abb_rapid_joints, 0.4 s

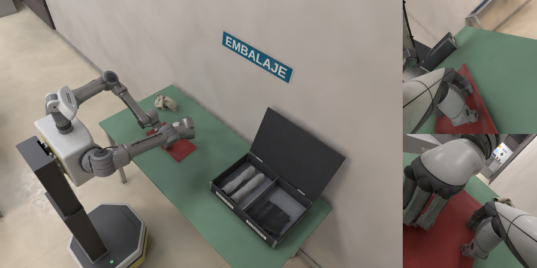R joints 80 17 -136 43 17 42 68, 713 3 18, 3 1 -100, -3 100 1, 41, tips 14 22 134, 25 79 136, 7 79 136, -11 80 132. L joints 80 34 -112 95 84 -12 -13, 597 2 19, 7 0 -100, -2 100 0, 41, tips 14 -22 134, 25 -79 135, 7 -79 135, -12 -80 131. Torso joints 793. Base. Camera -152 -1105 1603, 47 47 -75, 72 -69 2
T_ROB_R: MoveAbsJ [80.4,16.7,-136.1,42.9,16.9,41.7,68.2], vmax, fine, tool0;
T_ROB_R: g_MoveTo 41.2;
T_ROB_R: Set_thumb [13.8,22.0,134.4];
T_ROB_R: Set_index [24.9,79.4,135.5];
T_ROB_R: Set_middle [6.7,79.4,135.5];
T_ROB_R: Set_ring [-11.4,79.7,131.7];
T_ROB_L: MoveAbsJ [79.9,34.2,-112.0,95.1,84.5,-12.1,-13.1], vmax, fine, tool0;
T_ROB_L: g_MoveTo 41.0;
T_ROB_L: Set_thumb [13.9,-22.2,134.2];
T_ROB_L: Set_index [24.8,-79.3,135.2];
T_ROB_L: Set_middle [6.8,-79.4,135.4];
T_ROB_L: Set_ring [-11.5,-80.0,131.3];
Set_torso [792.8];
Set_base [0.0,0.0,0.0];

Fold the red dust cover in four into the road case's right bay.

T_ROB_R: MoveAbsJ [79.4,15.8,-136.6,40.6,17.3,42.6,68.2], vmax, fine, tool0;
T_ROB_R: g_MoveTo 41.1;
T_ROB_R: Set_thumb [14.2,22.4,134.4];
T_ROB_R: Set_index [24.8,79.5,135.5];
T_ROB_R: Set_ring [-11.4,79.8,131.7];
T_ROB_L: MoveAbsJ [79.5,33.7,-111.9,94.3,85.5,-12.0,-14.3], vmax, fine, tool0;
T_ROB_L: g_MoveTo 41.2;
T_ROB_L: Set_thumb [14.0,-22.0,134.2];
T_ROB_L: Set_index [24.8,-79.4,135.2];
T_ROB_L: Set_ring [-11.5,-80.1,131.3];
